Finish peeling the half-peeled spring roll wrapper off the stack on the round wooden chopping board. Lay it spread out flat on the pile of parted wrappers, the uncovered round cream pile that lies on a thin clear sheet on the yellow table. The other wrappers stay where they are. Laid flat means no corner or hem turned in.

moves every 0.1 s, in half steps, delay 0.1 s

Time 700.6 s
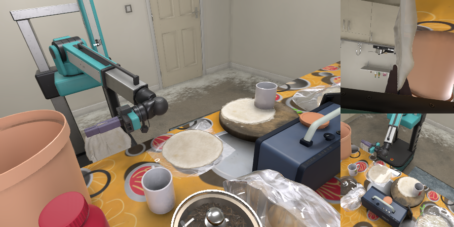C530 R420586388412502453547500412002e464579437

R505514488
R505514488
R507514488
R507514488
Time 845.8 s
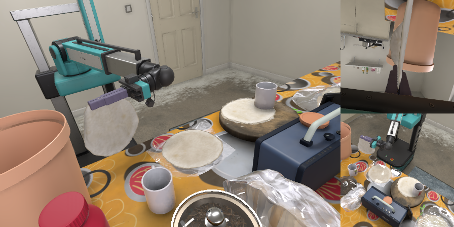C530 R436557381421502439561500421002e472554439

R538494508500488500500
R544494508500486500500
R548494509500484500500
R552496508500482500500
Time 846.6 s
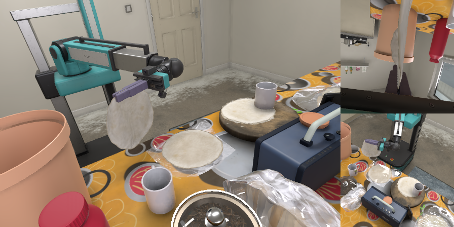C530 R456556385436502423577500436002e480552452

R556496507500482500500
R555498505500484500500
R553500504500484500500
R555500503500484500500
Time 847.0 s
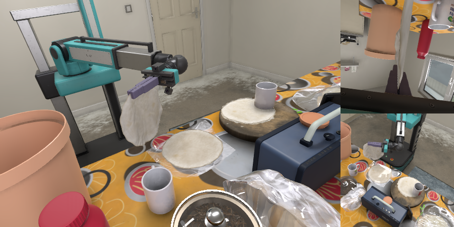C530 R468555386446502416584500446002e484552457

R557500503500484500500
R559500502500482500500
R559500502500482500500
R554498501500484500500
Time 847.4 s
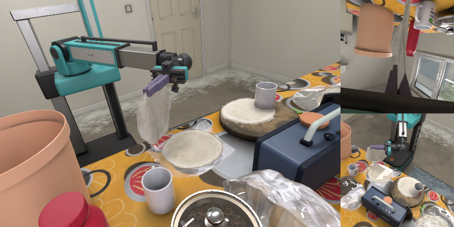C530 R480555387456502410590500456002e488552461

R552498500500486500500
R548500501500486500500
R544500500500488500500
R535500499500488500500
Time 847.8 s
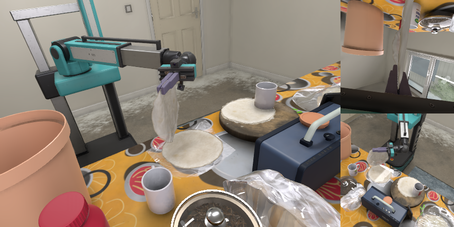C530 R490555387465502406594500465002e492552464

R529500498500490500500
R525500499500492500500
R522502498500492500500
R520502498500492500500
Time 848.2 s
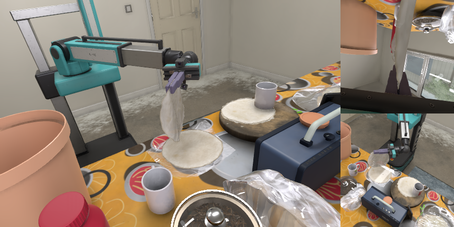C530 R496555387471502404596500471002e494552465

R520502498500492500500
R518502499500494500500
R516502498500494500500
R514502498
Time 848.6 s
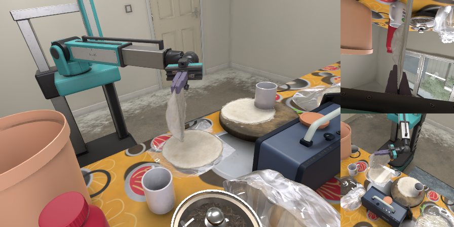C530 R500556386475502403597500475002e495552465

R512502499500496500500
R510504497500496500500
R506504498
hold
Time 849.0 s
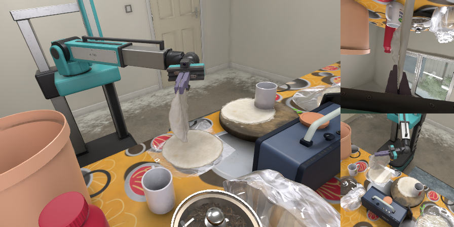C530 R502556386478502402598500478002e496553465

R502500499
hold
hold
hold
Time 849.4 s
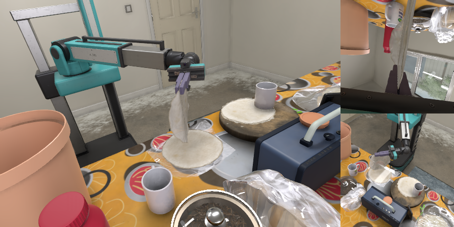C530 R503556386478502402598500478002e496553465

hold
hold
hold
hold
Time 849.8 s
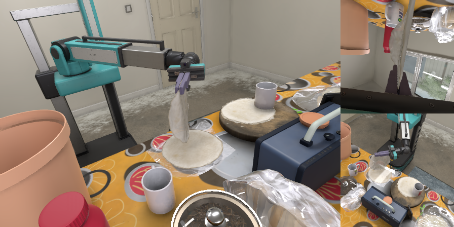C530 R503556386478502402598500478002e496553465

hold
hold
hold
hold
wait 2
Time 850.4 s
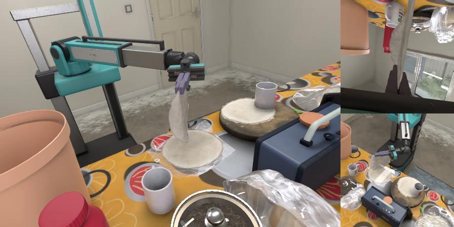C530 R503556386478502402598500478002e496553465

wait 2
R495500495500494500500
R489500491500490500500
R485500490500488500500
R487500489500488500500
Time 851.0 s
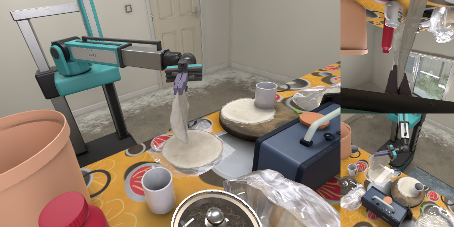C530 R501556385482502402598500482002e493553465

R487502489500486500500
R487502489500486500500
R487502491500488500500
R487502491500488500500
